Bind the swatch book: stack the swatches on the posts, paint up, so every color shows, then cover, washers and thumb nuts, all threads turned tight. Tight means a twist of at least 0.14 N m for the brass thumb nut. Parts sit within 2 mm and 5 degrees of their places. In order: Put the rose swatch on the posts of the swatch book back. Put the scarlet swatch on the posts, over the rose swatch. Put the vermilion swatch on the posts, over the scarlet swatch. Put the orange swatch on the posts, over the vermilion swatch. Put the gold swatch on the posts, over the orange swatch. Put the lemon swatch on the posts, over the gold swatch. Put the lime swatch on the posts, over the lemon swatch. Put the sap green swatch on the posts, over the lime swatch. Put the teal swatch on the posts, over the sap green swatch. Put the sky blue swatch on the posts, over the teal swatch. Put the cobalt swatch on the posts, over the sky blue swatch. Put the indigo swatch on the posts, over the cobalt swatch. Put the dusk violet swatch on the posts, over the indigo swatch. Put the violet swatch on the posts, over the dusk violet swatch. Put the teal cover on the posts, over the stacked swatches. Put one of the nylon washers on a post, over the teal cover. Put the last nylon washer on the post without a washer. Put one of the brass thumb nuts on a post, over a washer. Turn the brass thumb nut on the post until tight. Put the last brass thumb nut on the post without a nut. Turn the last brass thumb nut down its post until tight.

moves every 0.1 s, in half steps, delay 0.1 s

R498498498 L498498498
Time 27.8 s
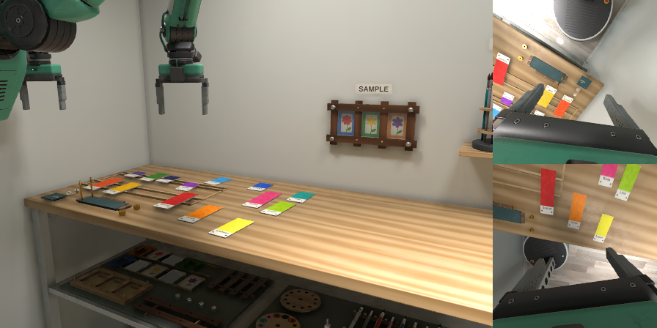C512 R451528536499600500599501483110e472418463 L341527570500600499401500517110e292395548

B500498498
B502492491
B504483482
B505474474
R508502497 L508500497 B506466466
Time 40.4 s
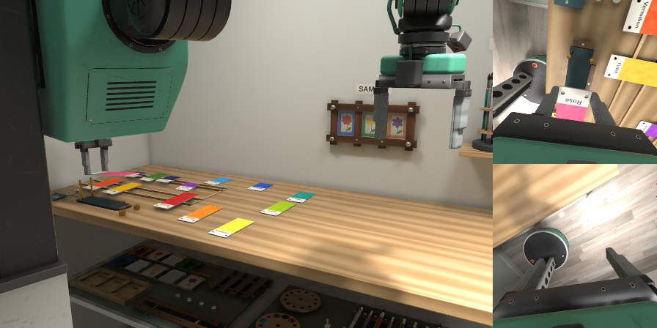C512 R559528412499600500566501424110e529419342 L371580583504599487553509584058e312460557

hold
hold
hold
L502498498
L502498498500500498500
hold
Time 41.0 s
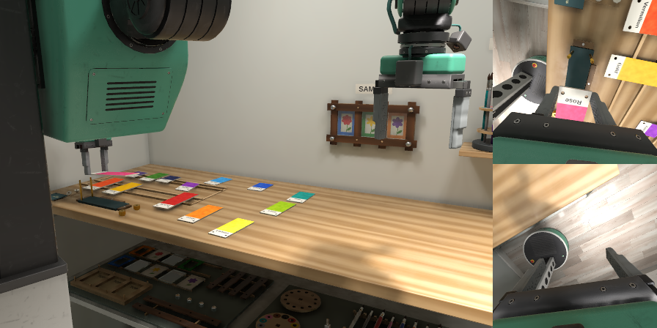C512 R558528412499600500566501424110e529419342 L371580582504599487553509584058e312460557

hold
L496500499
L475502510
L453504521500498500500
L447510524
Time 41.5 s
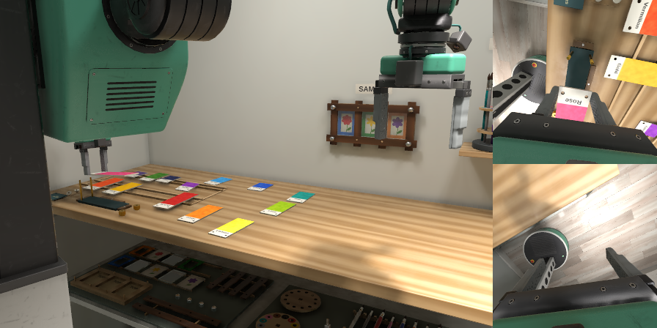C512 R558528412499600500566501424110e529419342 L370580583504599487553509584058e311459557

L456516519500498498500
L475512510
hold
hold
hold
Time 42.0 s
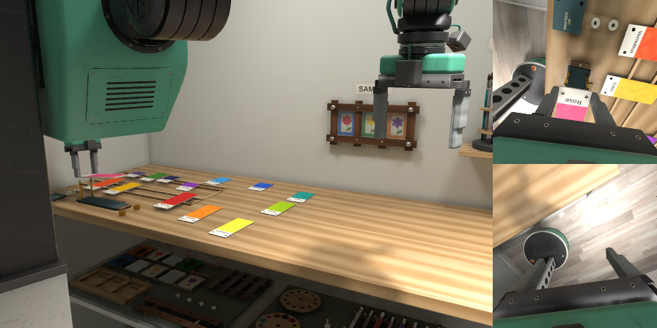C512 R558528412499600500566501424110e529419342 L361583588506599487552509585058e311458556

hold
L498498498
L494498501
L492500501
L492500503
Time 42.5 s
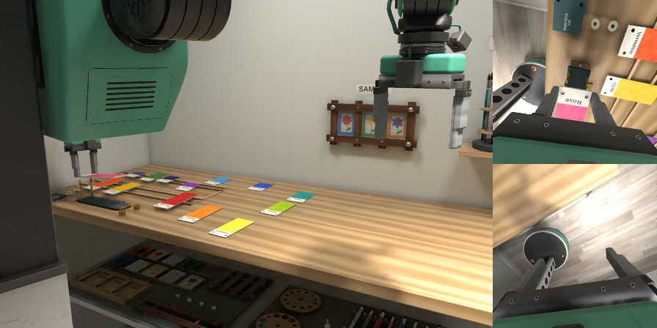C512 R558528412499600500566501424110e529419342 L360583588505599487552509585058e311458556

L492500503
L492502501
L494504501
L496506501
L498508498
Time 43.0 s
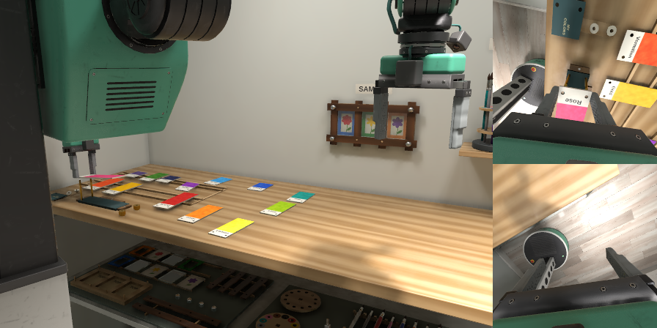C512 R558528412499600500566501424110e529419342 L359584589506599487552509585058e311459556

L498508498
L500508498
L500508498
L500508498
L500510498
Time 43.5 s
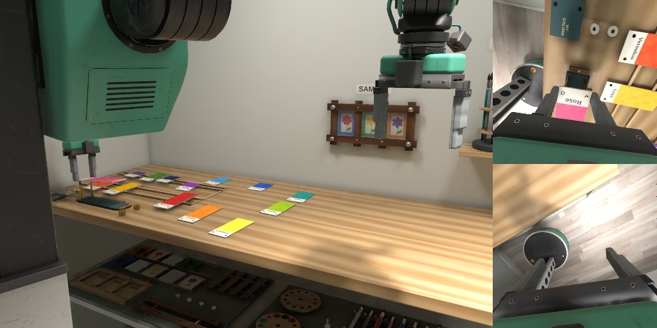C512 R558528412499600500566501424110e529419342 L359587589505599487552509585058e312460558

L498510500
L498508500
L498508498
L500508498
L500508498
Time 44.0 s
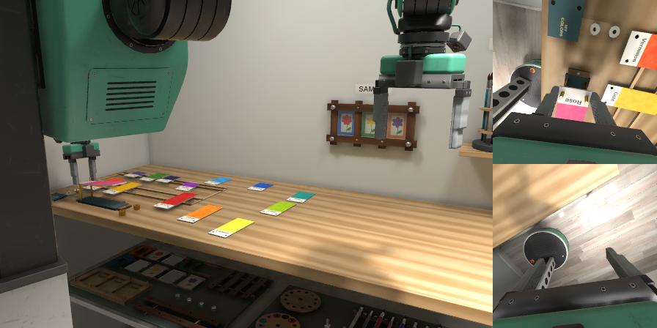C512 R558528412499600500566501424110e529419342 L358590590505599487552509585058e313461559

hold
hold
hold
L499516496513500506500
L499536496524500508500
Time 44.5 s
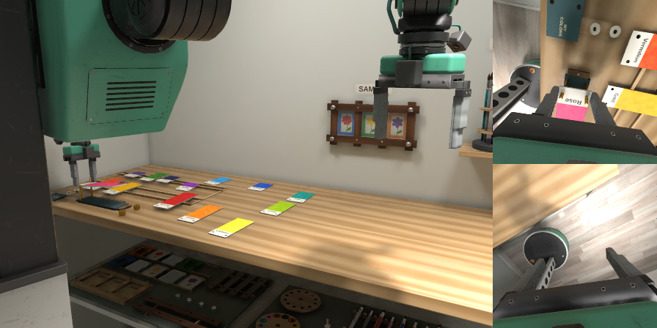C512 R558528412499600500566501424110e529419342 L358591590505599488552508585058e313462560

L501546496517500505500
L502546498509500503500
L500534498
L500520498502500500500
hold
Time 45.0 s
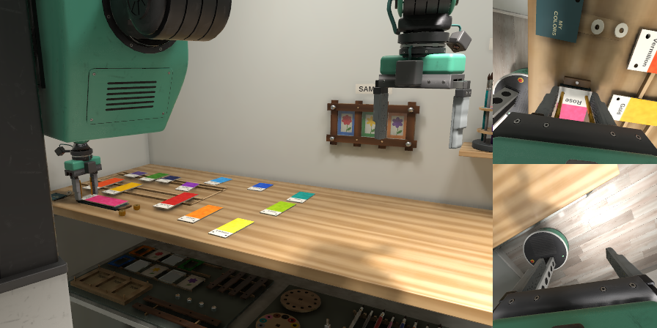C512 R558528412499600500566501424110e529419342 L359602589501600499551500586058e317467565

hold
hold
hold
L500498498500500500510
hold
hold
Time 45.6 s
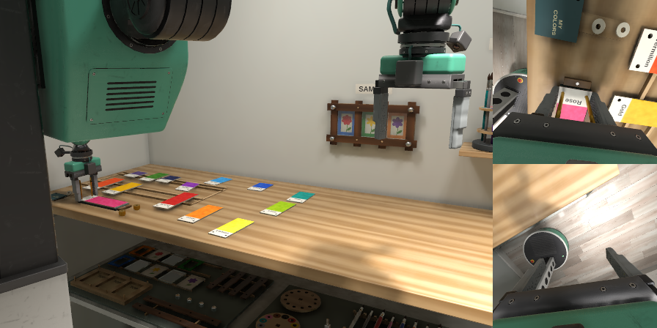C512 R558528412499600500566501424110e529419342 L359603589501600500551500586059e317468565

hold
L500494498
L498472498
L500442500e475472467
L502410498500498500500e466452453
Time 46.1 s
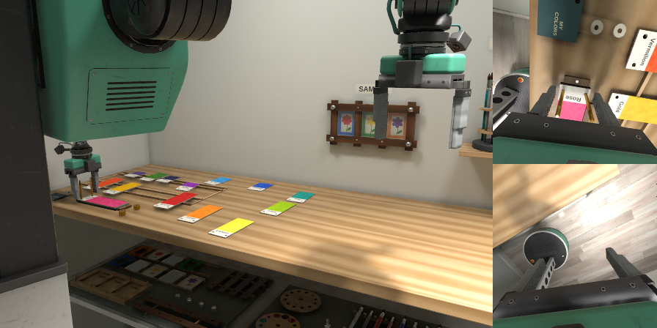C512 R558528412499600500566501424110e529419342 L359599589501600500551500586068e316466564

L513394494500490500500e465448447
L552422486500466500500
L596468479500438500500
L622500479498424500500
L626514478498422498500
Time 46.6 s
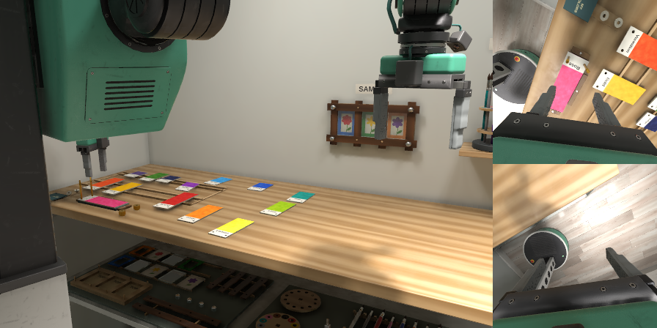C512 R558528412499600500566501424110e529418342 L373581586500600500521500598068e311460557

L626516476500420498500
L623516471500418500500
L622516463500418500500
L619516455500420498500
L609514447500422498500
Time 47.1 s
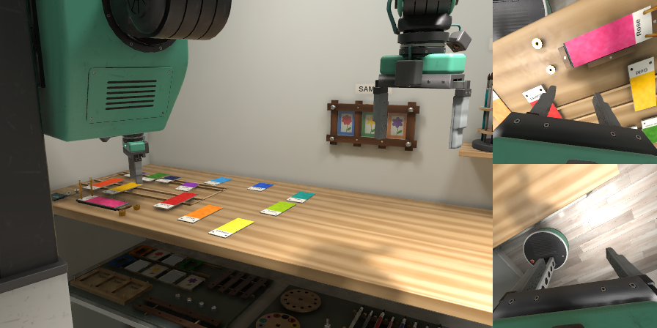C512 R558528412499600500566501424110e529418342 L407586578500600500449500586068e327479574

L598514438498428498500
L570510443498444498500e563548529
L541506453500464500500e544528520
L516502473500482500500
L502500490
